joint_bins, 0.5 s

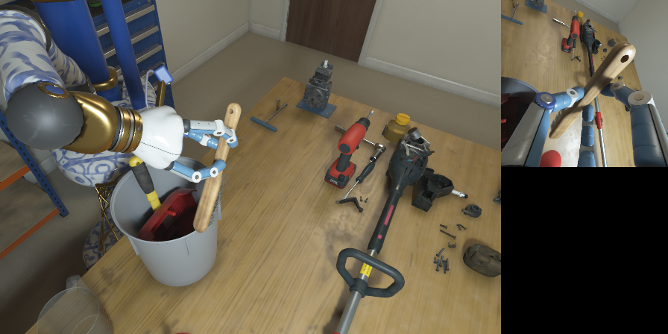R joints -5 36 19 55 44 87 -3, 530 339 468, -24 79 -57, 94 34 8, 29, tips 0 -9 146, 22 20 147, -21 19 148. Torso joints 522. Camera 924 291 850, -65 18 -74, 24 97 3

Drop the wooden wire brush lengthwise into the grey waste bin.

172 109 145 190 179 137 94 25 128 128 128 128 128 128 128 128 128 128
